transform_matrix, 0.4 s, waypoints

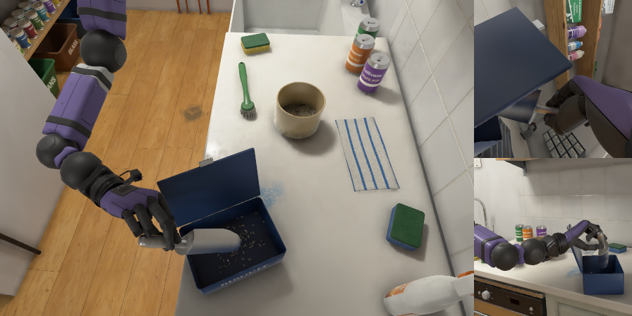R 612 196 197, 68 59 -44, -7 65 76, 10, tips 15 34 122, 23 58 122, 6 59 123, -8 29 64, -17 31 57. Base. Camera 749 343 710, -53 -7 -85, -10 99 -3
matrix: -0.733 -0.067 0.677 0.612 0.484 0.649 0.588 0.196 -0.478 0.758 -0.443 0.197; gripper: 0.010; thumb: 0.015 0.034 0.122; index: 0.023 0.058 0.122; middle: 0.006 0.059 0.123; ring: -0.008 0.029 0.064; little: -0.017 0.031 0.057
base: 0.000 0.000 0.000

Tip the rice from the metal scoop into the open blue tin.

matrix: -0.736 0.074 0.673 0.618 0.553 0.639 0.534 0.187 -0.391 0.765 -0.512 0.220; gripper: 0.000; thumb: 0.018 0.054 0.114; index: 0.021 0.047 0.118; middle: 0.006 0.050 0.119; ring: -0.008 0.029 0.063; little: -0.016 0.030 0.058
